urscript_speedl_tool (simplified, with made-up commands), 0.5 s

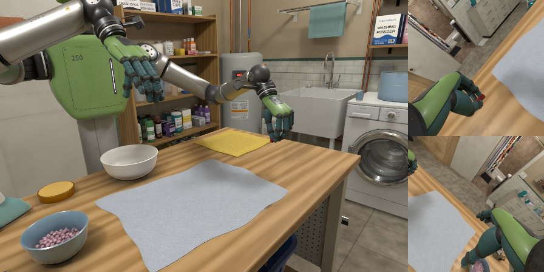R -150 86 602, 0 100 0, 79 0 -61, 96, tips 15 -12 123, 21 106 124, 4 106 125, -13 107 122, -28 104 102. L 222 272 798, 1 100 -2, -44 2 90, 5, tips 16 -34 124, 21 -55 125, 4 -53 125, -12 -50 122, -27 -51 109. Camera 390, -1 31 95, 100 4 0

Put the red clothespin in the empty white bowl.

right: speedl(in_tool([0.000, 0.000, 0.000, 0.00, 0.00, 0.00]), a=5)
right: rq_move(0)
right: set_thumb([0.000, 0.000, 0.000])
right: set_index([0.000, 0.000, 0.000])
right: set_middle([0.000, 0.000, 0.000])
right: set_ring([0.000, 0.000, 0.000])
right: set_little([0.000, 0.000, 0.000])
left: speedl(in_tool([0.206, 0.102, -0.006, -0.01, 0.00, -0.07]), a=5)
left: rq_move(255)
left: set_thumb([0.000, 0.000, 0.000])
left: set_index([0.000, 0.000, 0.000])
left: set_middle([0.000, 0.000, 0.000])
left: set_ring([0.000, 0.000, 0.000])
left: set_little([0.000, 0.000, 0.000])
